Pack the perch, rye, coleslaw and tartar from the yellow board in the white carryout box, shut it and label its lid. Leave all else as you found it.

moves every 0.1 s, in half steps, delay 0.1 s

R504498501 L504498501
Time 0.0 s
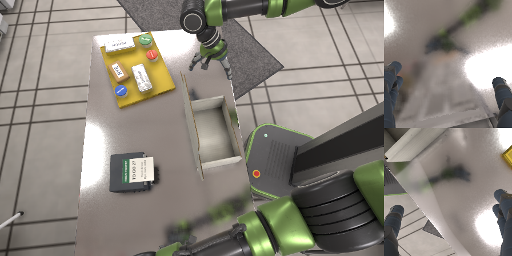C570 R522667368500600500406500535126t500425646i512574647m488574647e588584373 L497667213500600500594500465126t500575645i512426647m488426647e560590249

R502504507501494503500 L506496502500508500500
R499514516504486508500 L507492505499518502500
R498526531507470517500 L511486510501536504500
R501534545509454524500 L519478517502556507500
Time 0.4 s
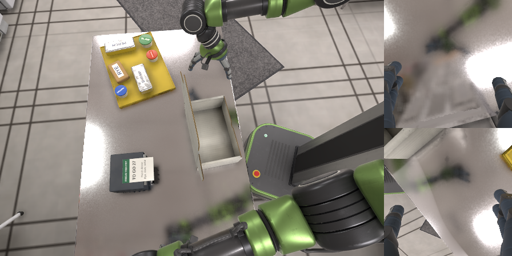C570 R521669370497600501404497529126t500425646i512574647m488574647e588585373 L498667213499600500591501458126t500575645i512426647m488426647e562592250

R512534557511442529500 L533472528504570508500
R527524564512436532500 L548466540506578508500
R547510567514432532500 L560464553506582506500
R569494568514430528500 L570462560506582506500
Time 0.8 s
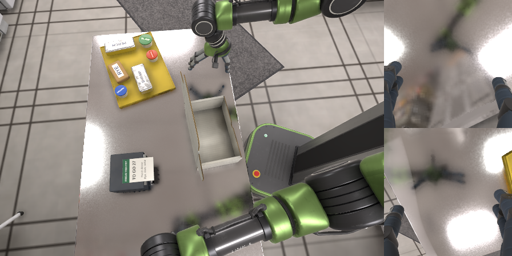C570 R524674381478597503403478491126t500425646i512574647m488574647e602595374 L504662220496600505563506423126t500575645i512426647m488426647e576601256

R590478565515430524500 L575464566508582507500
R604466561513434517500 L577464571510582508500
R610458555514436513500 L576466573510582508500
R613452552514440509500 L576468575511582506500
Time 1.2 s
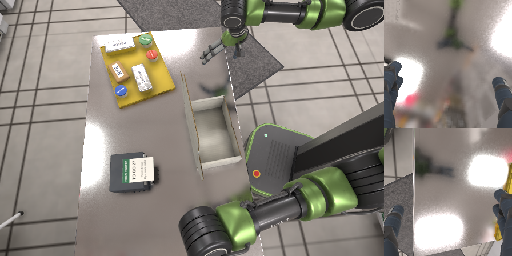C570 R539669390467594499415470456126t500425646i512574647m488574647e626606375 L516657231495599512524513404126t500575645i512426647m488426647e595608263

R614450550513442506500 L573470578513582506500
R615448548513444505500 L569470581513582506500
R615448548514444503500 L566470584514582507500
R615446546515444501500 L564470585514582507500
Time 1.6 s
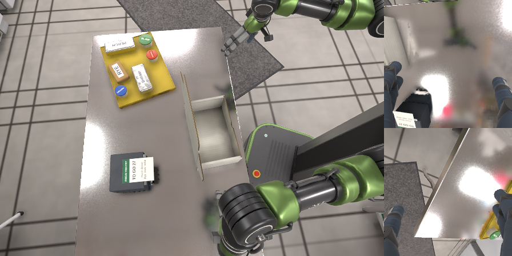C570 R556661398465594495434472431126t500425646i512574647m488574647e647610374 L526652244499598520479519404126t500575645i512426647m488426647e611611268

R614446544515446501500 L561470587514582507500
R615446542516446501500 L559470588514582509500
R615446542517444500500 L556470589516580510500
R615446540519444500500 L556470589516580508500
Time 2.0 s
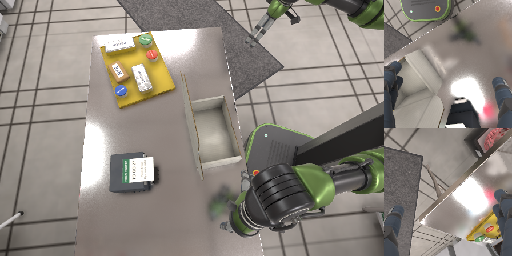C570 R574653405467594492458478412126t500425646i512574647m488574647e665610369 L535648258505596526440524424126t500575645i512426647m488426647e624610271

R613444539520444498500 L556470589516580508500
R614444537520446498500 L556472589516582508500
R603450531520450498500 L551474579514574507500
R584458525517458500500 L542480563513560506500
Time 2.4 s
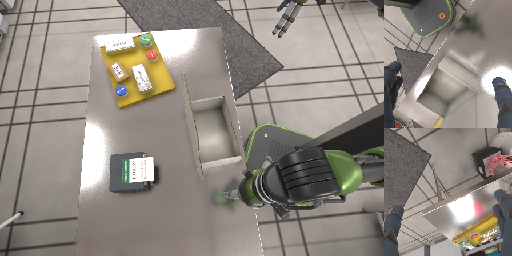C570 R591645411469595492485487402126t500425646i512574647m488574647e679606360 L544643272513595529413526458126t500575645i512426647m488426647e633609271

R558472516513472500500 L528486541509540503500
R533484509 L516492522506522502500
R514494503503494499500
L501498504
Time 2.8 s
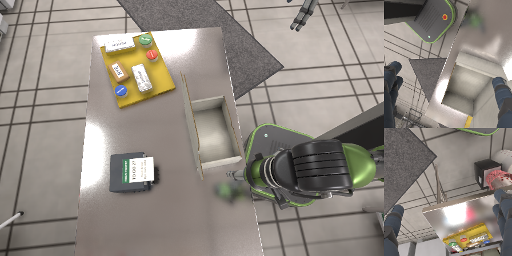C570 R596642412470595493494491401126t500425646i512574647m488574647e684603353 L546642276516594530408525470126t500575645i512426647m488426647e636608271

hold
hold
hold
Rt500498499i500502499m500502499
Rt500490495i500510495m500510495
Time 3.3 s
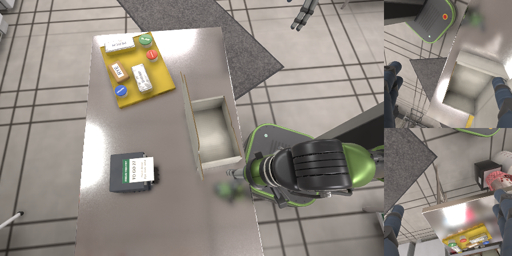C570 R596642412470595493494491401126t500425645i512574647m488574647e684604354 L546642276516594530408525470126t500575645i512426647m488426647e636608271

Rt500480488i500520488m500520488
Rt500476483i500525484m500525484
Rt500480486i500521486m500521486
hold
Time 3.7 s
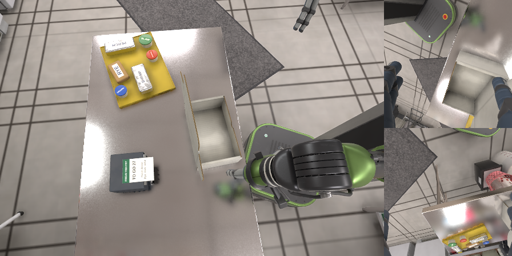C570 R596642412470595493494491401126t500399629i512600631m488600631e684604354 L546642276516594530408525470126t500575645i512426647m488426647e636608271

hold
hold
hold
B503499504
B509498515
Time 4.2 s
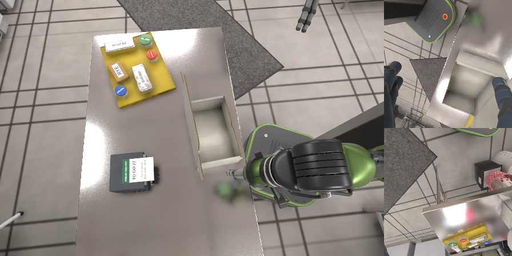C570 R596642412470595493494491401126t500397627i512602629m488602629e683604354 L546642276516594531408525470126t500575645i512426647m488426647e636608271

B518497530
B527495544
R492502504 B536494556
B542493565
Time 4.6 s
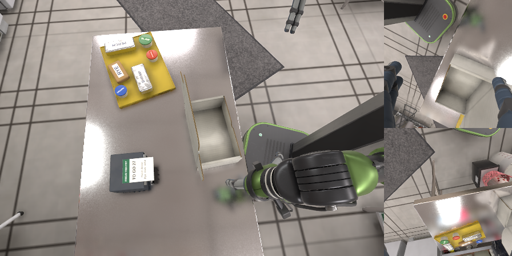C570 R576642410471595490506491401126t500397627i512602629m488602629e669604362 L543642269512594532412525460126t500575645i512426647m488426647e632608274

B546493572
B547493575
B546493575
B544494571
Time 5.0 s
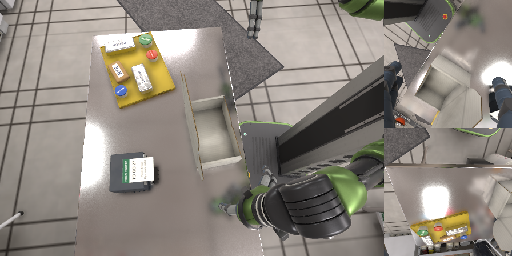C570 R539642401474595484527491404126t500397627i512602629m488602629e641604373 L536642256505594534423525442126t500575645i512426647m488426647e623608280

B540494565
B534495555
B526495543
L506498500 B518496529
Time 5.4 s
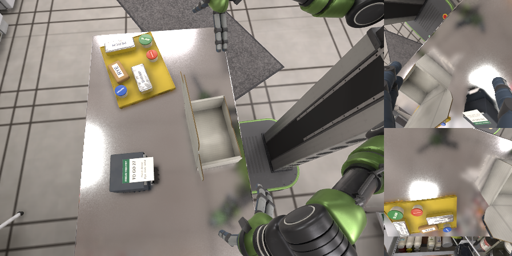C570 R513642387478595480543491410126t500397627i512602629m488602629e618604378 L534642244500594535434526430126t500575645i512426647m488426647e616608282

B508498514
hold
hold
hold
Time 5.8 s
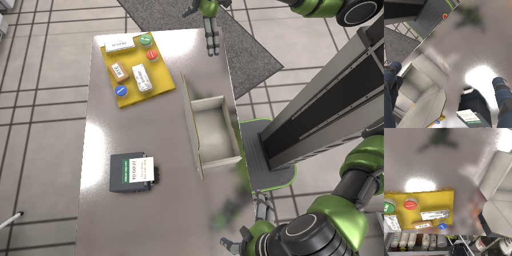C570 R510642385478595479545491411126t500397627i512602629m488602629e615603378 L535642242499594534435525428126t500575645i512426647m488426647e616608283

hold
hold
hold
hold
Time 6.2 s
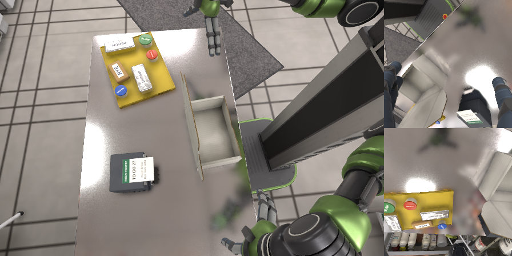C570 R510642385478595479545491411126t500397627i512602629m488602629e615604378 L535642242499594534435526428126t500575645i512426647m488426647e615608282

hold
hold
R496502499496512501500t500508505i500492505m500492505
R485508495489524501500t500513509i500486508m500486508
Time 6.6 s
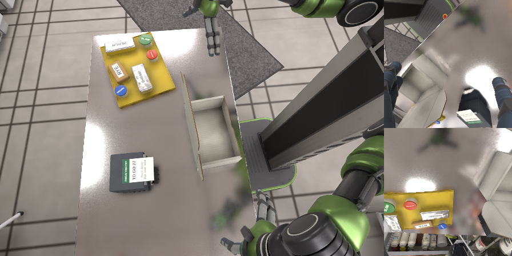C570 R510642385477595479544491411126t500398628i512601630m488601630e614604378 L535642242499594534435525428126t500575645i512426647m488426647e615608282

R471516492483544500500i500488507m500488507
R460524488477560498500t500510506i500490506m500490506
R454528486473570499500t500510506i500489507m500489507
R450528485471576498500t500513508i500487508m500487508
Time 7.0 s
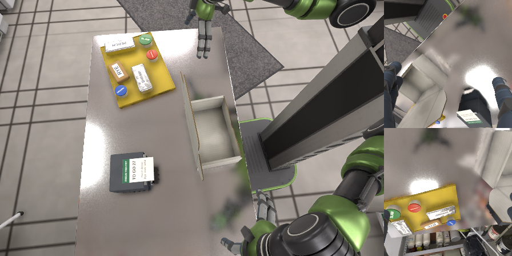C570 R503646383470592476513479403126t500414638i512585640m488585640e608606379 L535642242499594534435525428126t500575645i512426647m488426647e615608282

R450528485471578498500t500511507i500488507m500488507
R451526483471578498500t500509506i500489505m500489505
R449526482471578498500t500510503i500490503m500490503
R449526482471578498500t500511502i500490502m500490502
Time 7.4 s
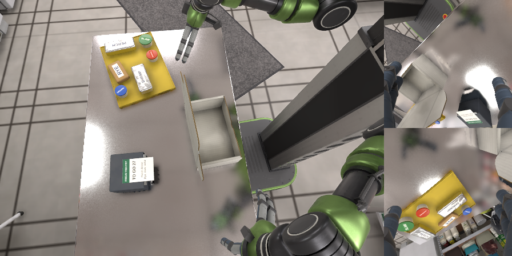C570 R496649380462589475478465409126t500425645i512573646m488573646e598609380 L535642242499594534435525428126t500575645i512426647m488426647e615608283

R449526482471578498500t500512501i500487501m500487501
R451526483471578498500t500511500i500488500m500488500
R449526482472578497500t500511500i500489500m500489500
R450526480472578497500t500510500i500489500m500489500
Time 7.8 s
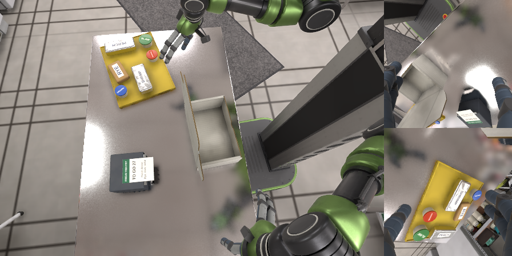C570 R488654377453586480443453433102t500439646i512558647m488558647e589610380 L535642242499594534435525428126t500575645i512426647m488426647e615608282

R450524480472578497500t500510500i500489500m500489500
R450524480473578497500t500510500i500489500m500489500
R450522480473578497500t500510500i500489500m500489500
R450522480473578497500t500510500i500490500m500490500
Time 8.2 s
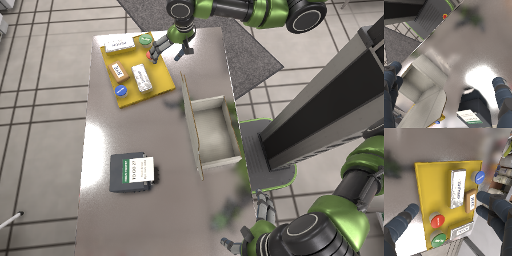C570 R478658374447584490419447475075t500453646i512544647m488544647e580611379 L535642242499594534435525428126t500575645i512426647m488426647e615608282

R450520480473578497500t500509500i500495500m500495500
R450520480473578497500t500504500i500496500m500496500
R448518480473580497500t500500499i500499500m500499500
R448518478472580497500t500506499i500493499m500493499
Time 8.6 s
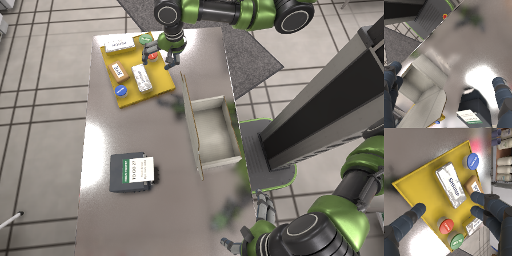C570 R471661371446584499416447512065t500458646i512540647m488540647e572610379 L535642242499594534435525428126t500575645i512426647m488426647e615608282

R450516479472580495500t500502500i500499500m500499500
R448514480470578496500t500508499i500494499m500494499
R448514480470578496500t500499500i500502500m500502500
R450516480470578496500
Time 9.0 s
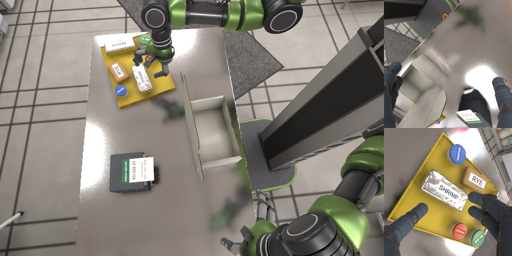C570 R462664368450586508429454554055t500464645i512536646m488536646e564609378 L535642242499594534435525428126t500575645i512426647m488426647e615608283

R450514480472578497500
R450514480472578497500
R450514480472578497500
R450514480472578497500
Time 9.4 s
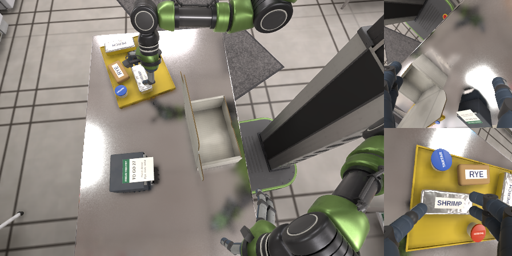C570 R453667365459590515463468587061t500461645i512538646m488538646e557608378 L535642242499594534435525428126t500575645i512426647m488426647e615608283

R450514480470578496500
R448514480469578498500
R448514480471576498500
R448514480471576498500
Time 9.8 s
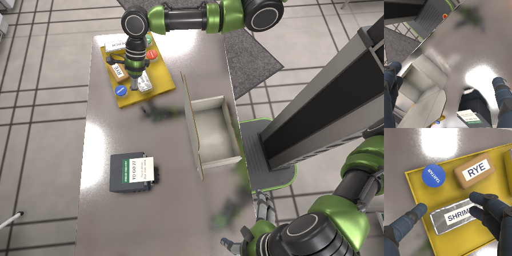C570 R446669362467593517497481598061t500461645i512538646m488538646e550606377 L535642242499594534435525428126t500575645i512426647m488426647e615608283

R448514480472576497500
R451514483472576497500
R457512485475566498500
R466508488479552499500
